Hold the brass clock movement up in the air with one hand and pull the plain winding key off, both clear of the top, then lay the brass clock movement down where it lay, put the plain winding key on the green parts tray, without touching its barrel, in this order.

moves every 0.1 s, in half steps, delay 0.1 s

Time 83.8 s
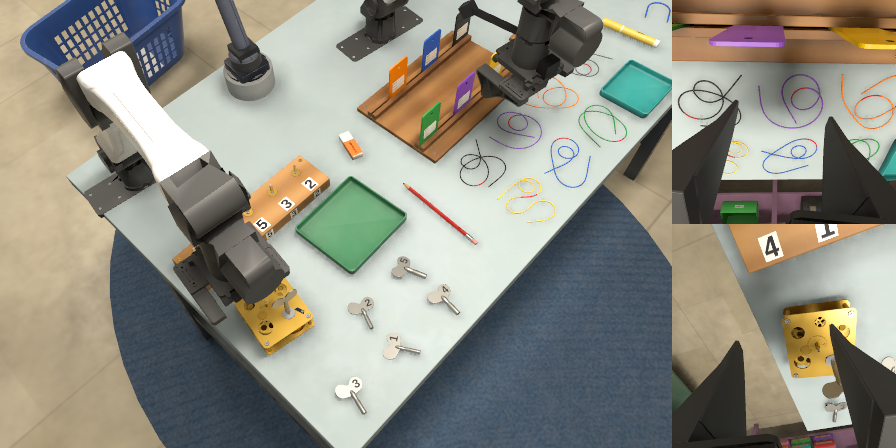C558 R448697355499600502579499562075 L563699447498600501578501562075

hold
R501502498499504497500
R500502496501508491500
R501510494502516485500
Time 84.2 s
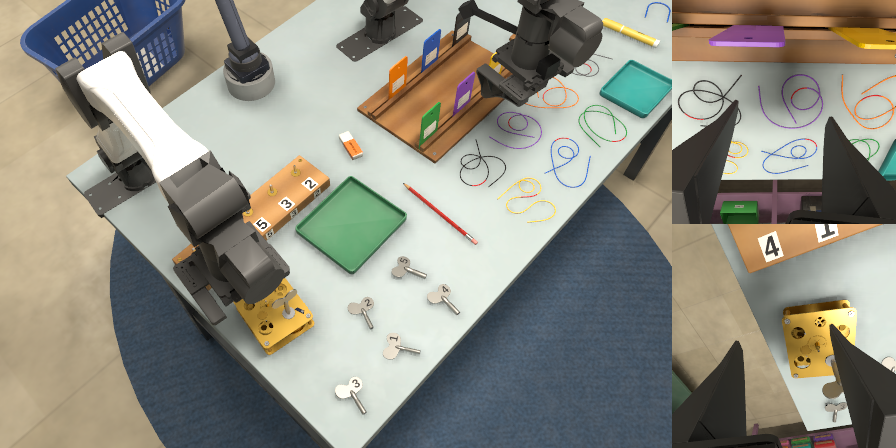C558 R448697355499600502579499561075 L563699447498600501578501562075

R502516489502524476500
R503522483502530469500
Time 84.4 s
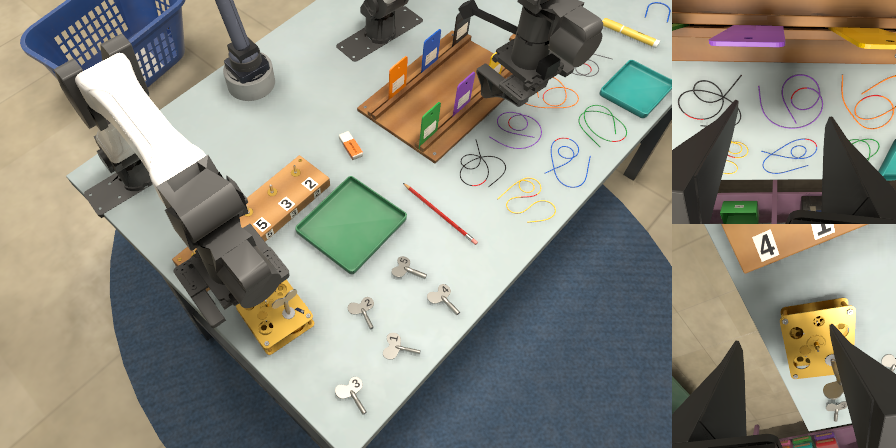C558 R448699354504600504582494557075 L563699447498600501578501562075

R504526477501534462500
R502524473502536457500
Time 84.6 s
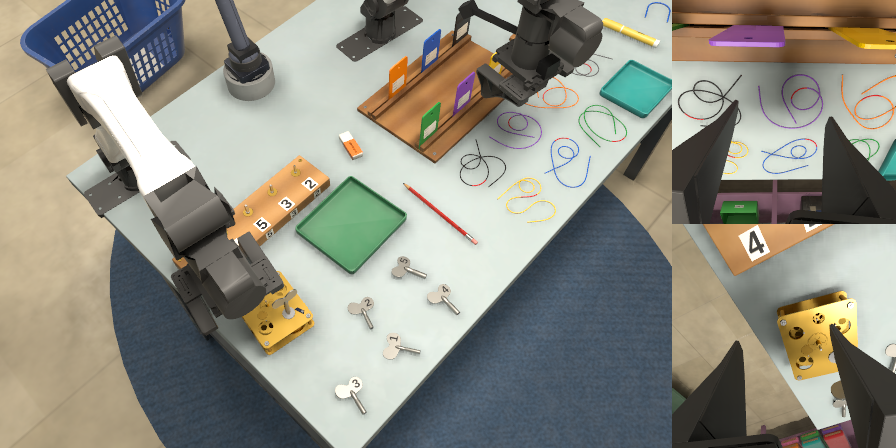C558 R448701353512599504585487551075 L563699447498600501578501562075

R499520474503538455500
R497514473504538454500
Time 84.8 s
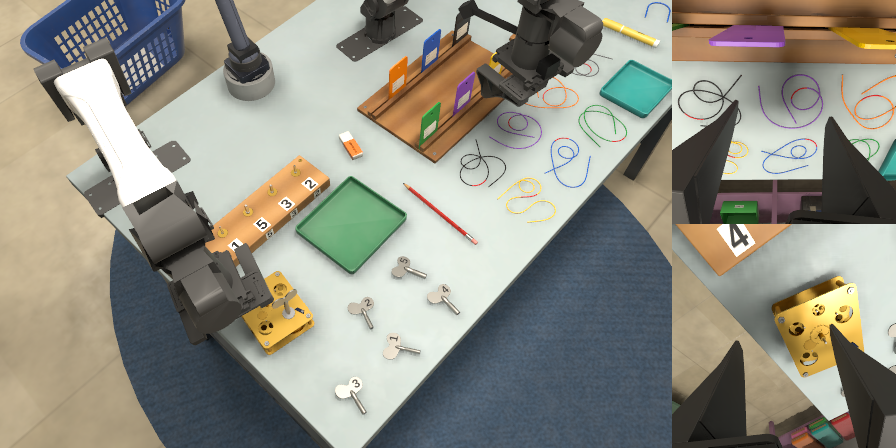C558 R448705350529596503588472539075 L563699447498600501578501562075

R496510475504536454497
R498506471502534453500
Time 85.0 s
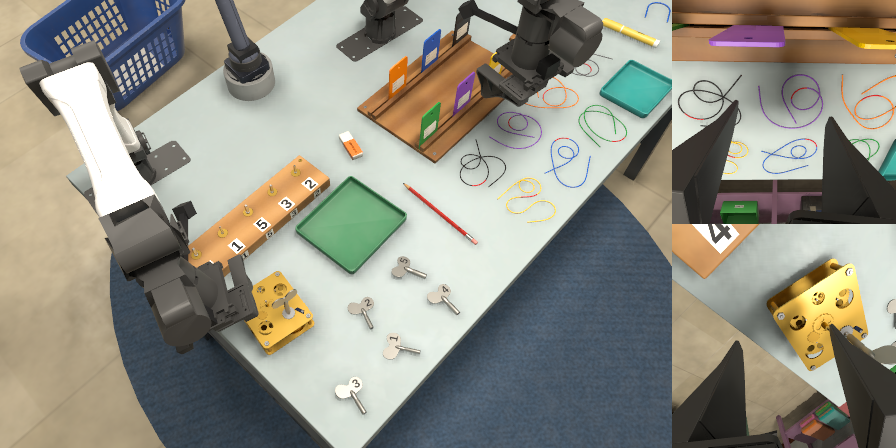C558 R448707348539592501588463530075 L563699447498600501578501562075

R501502466500534452488
R509504461503532451500
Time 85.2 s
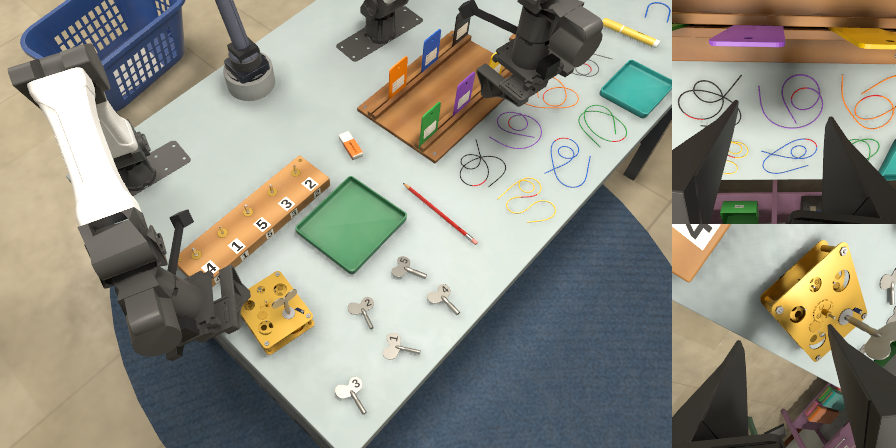C558 R448708345555584497583447518062 L563699447498600501578501562075

R513510457506530450488
R516504456508528449500
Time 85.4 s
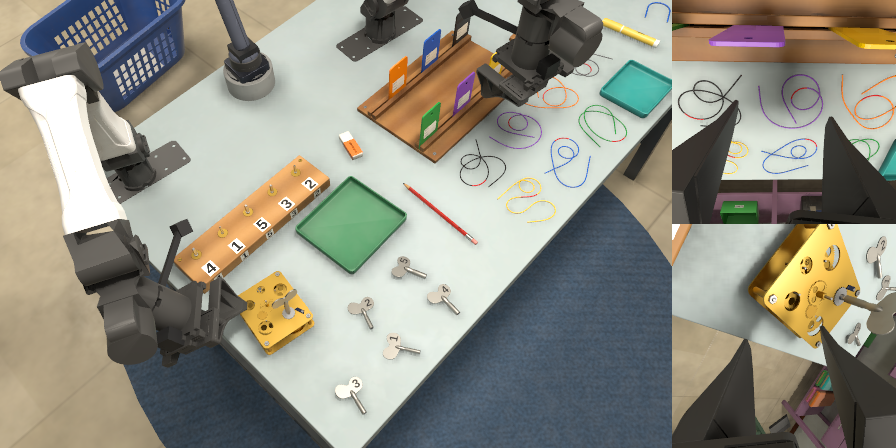C558 R449709341566574491575434510050 L563699447498600501578501562075

R513502457509524448486
R507498467511518449500
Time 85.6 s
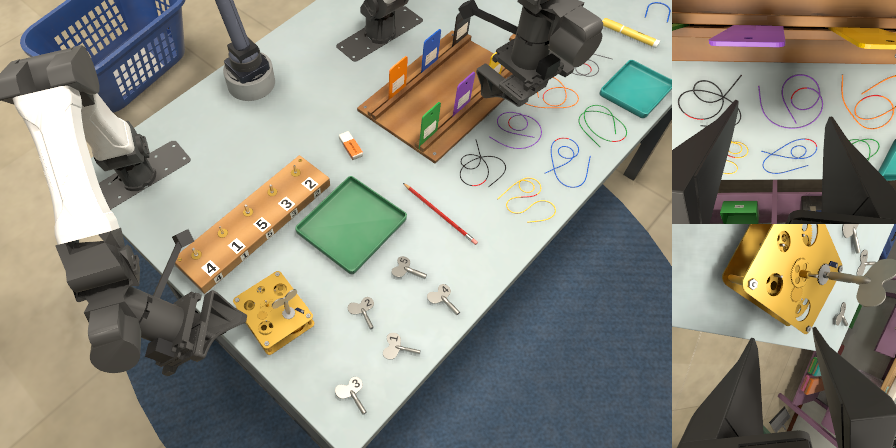C558 R450708338574566487566425505048 L563699447498600501578501562075

R500498477511510453496
R499502486507500460500
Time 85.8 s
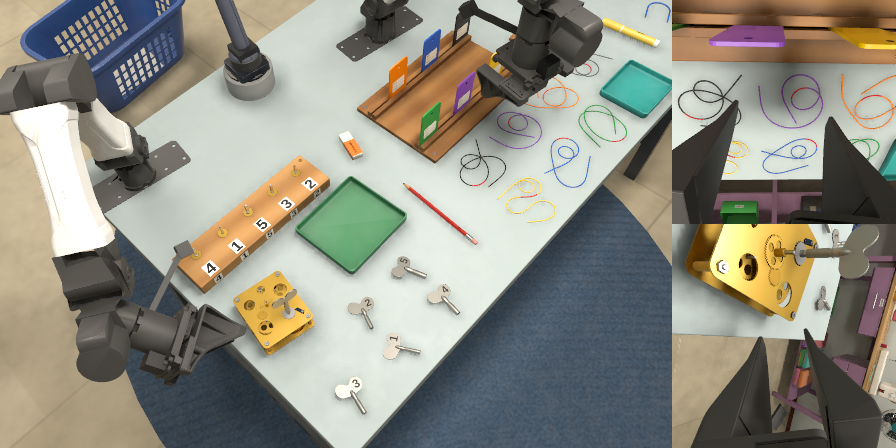C558 R451707334585549483550413499030 L563699447498600501578501562075

R499508490502490469500
R504520500501482478500
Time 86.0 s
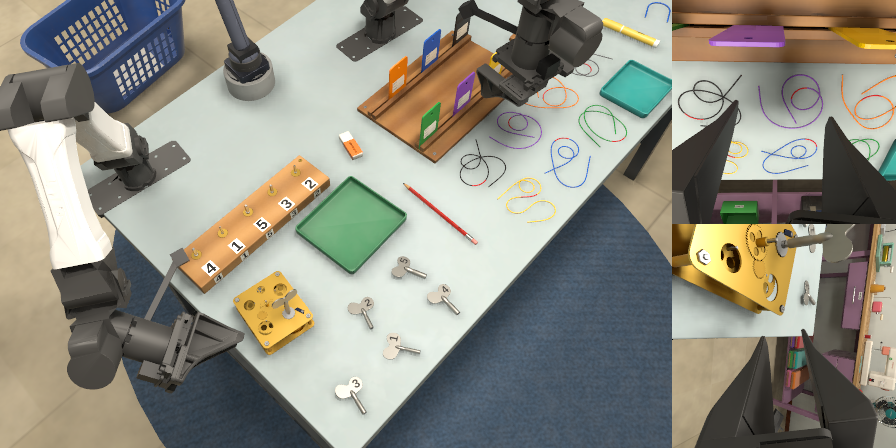C558 R451707332591539485539408498030 L563699447498600501578501562075

R512532511505480487500
R513530510504482493500
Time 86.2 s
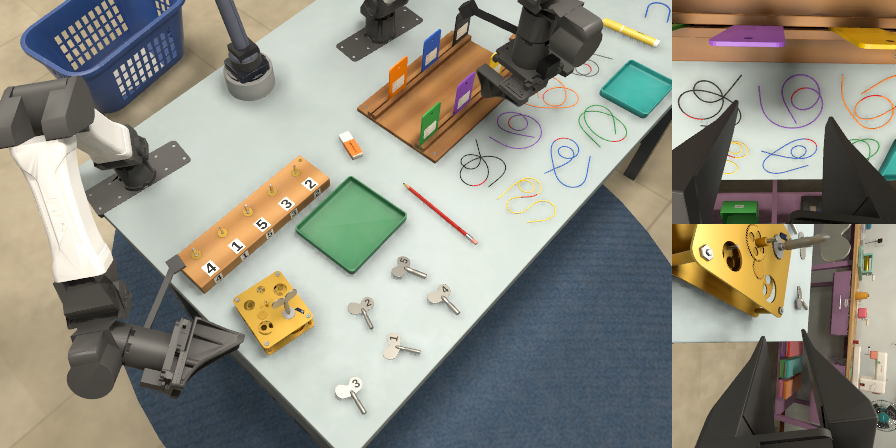C558 R452710333594534491534406499030 L563699447498600501578501562075

R510520506502486497500
R510510503499488497500
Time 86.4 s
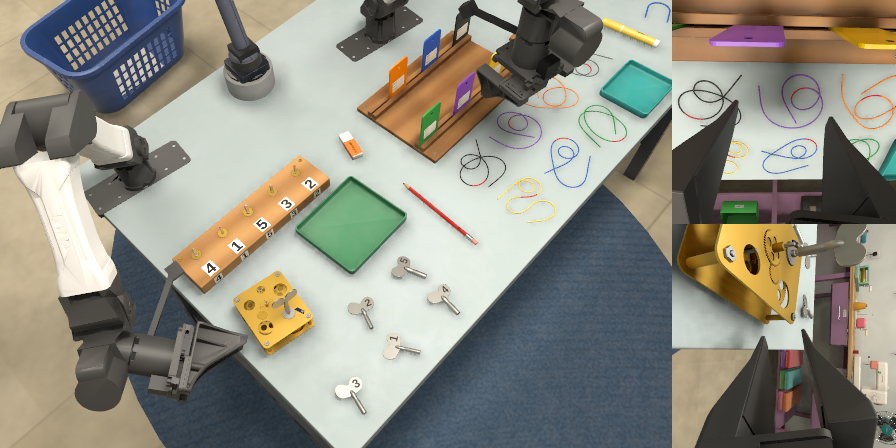C558 R453712334594533496533406500030 L563699447498600501578501562075

hold
hold
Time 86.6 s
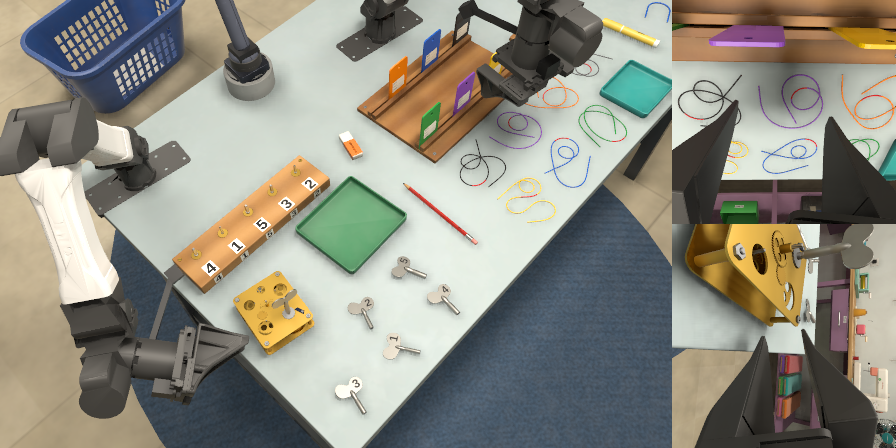C558 R453713334594533498533406501030 L563699447498600501578501562075

R504504505
hold
R504500509499498497500
R501494514495496497500
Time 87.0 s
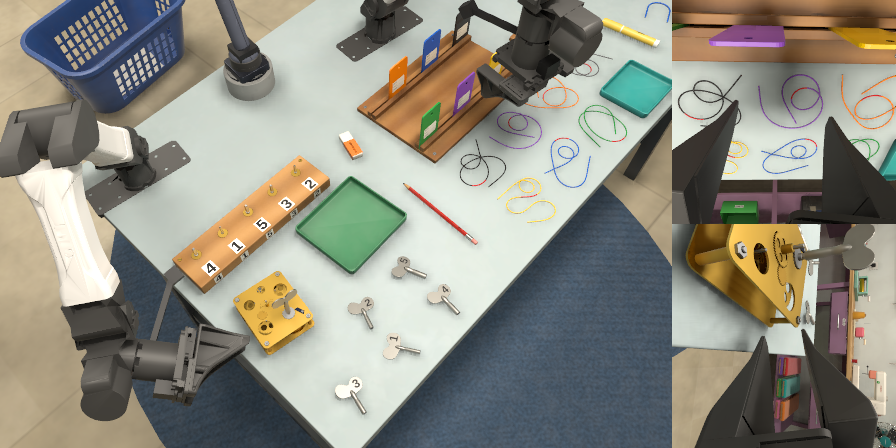C558 R453713334594533498533406502030 L563699447498600501578501562075

R500492523491496495500
R502490533490496494500
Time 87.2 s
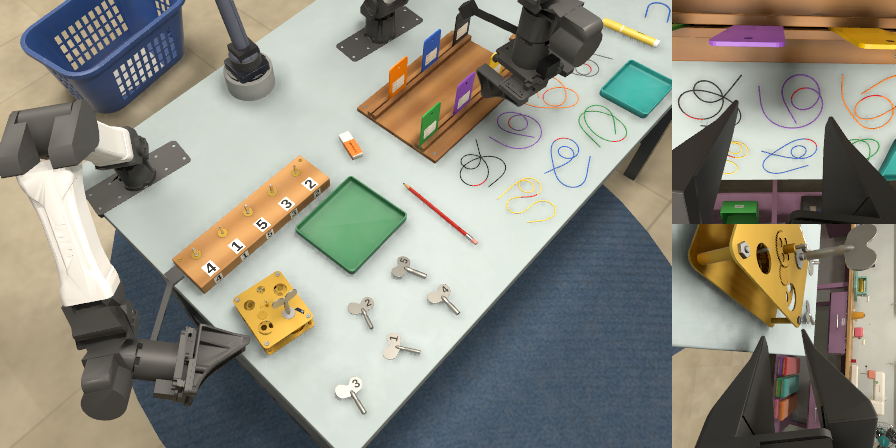C558 R453713334595532498532405503030 L563699447498600501578501562075

R506490534489496496500
R514490529490498497500
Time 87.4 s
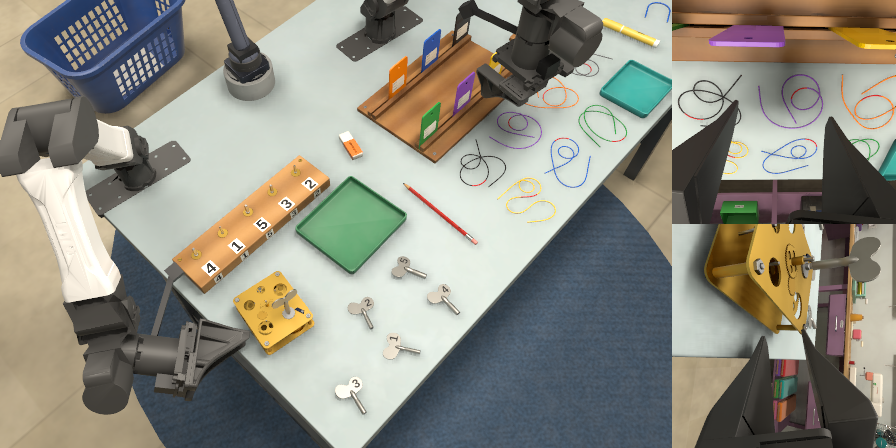C558 R453714337595532498532405505030 L563699447498600501578501562075

R521492524
R526498522497500498496
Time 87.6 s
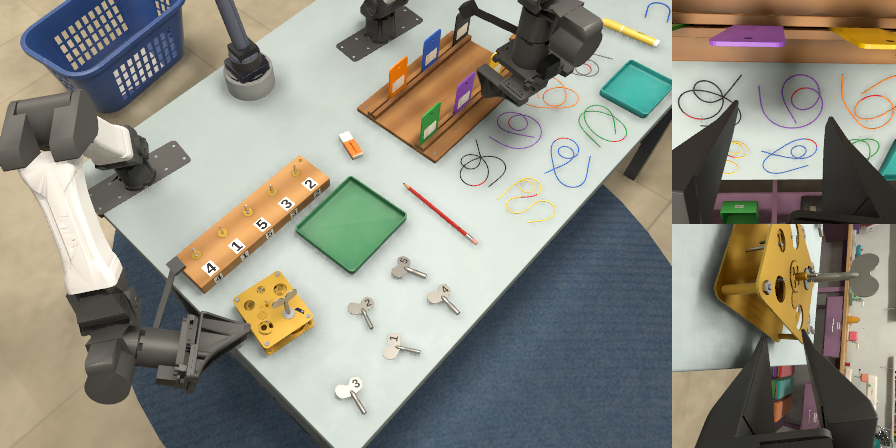C558 R454714340595530498530405508030 L563699447498600501578501562075

R526498519
R524496518497500498489
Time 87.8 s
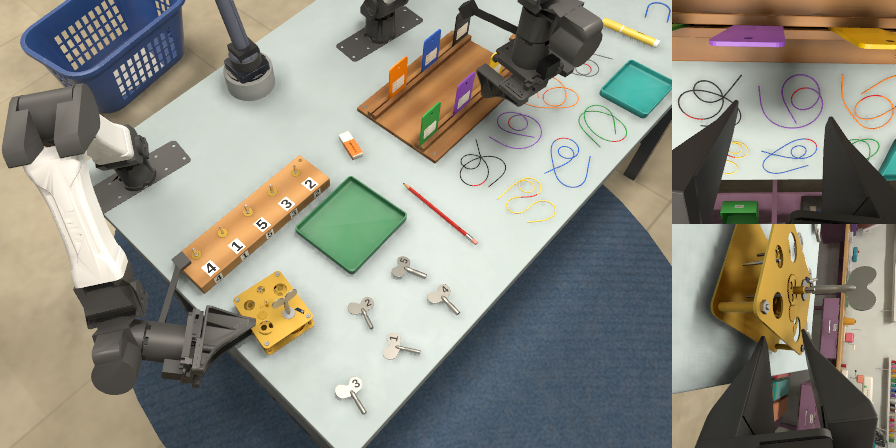C558 R456714342595530498530405508026 L563699447498600501578501562075

R516486516494498494500
R512482516492496493491
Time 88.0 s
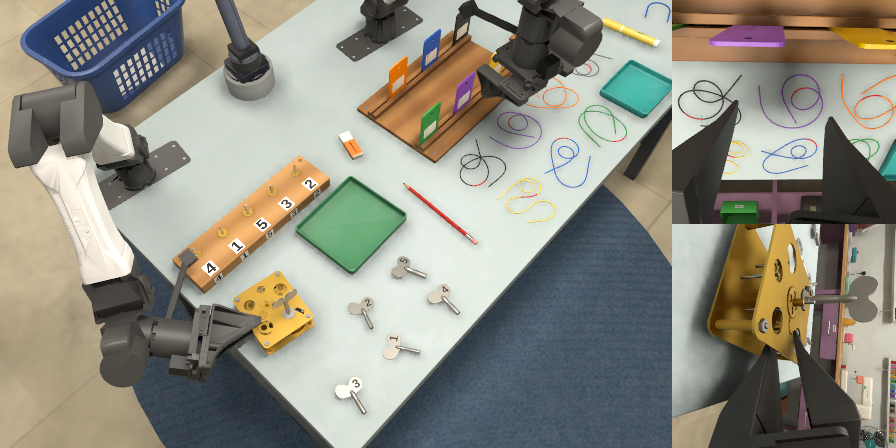C558 R458714343596529498529405508016 L563699447498600501578501562075

R508474514489492487500
R505482512486494488500
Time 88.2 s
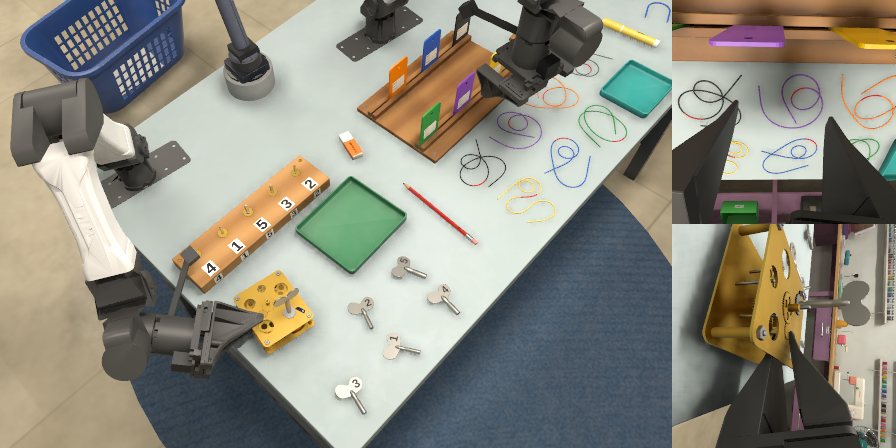C558 R459710345597524500524404513007 L563699447498600501578501562075

R502482513488494489500
R504480514490494490500
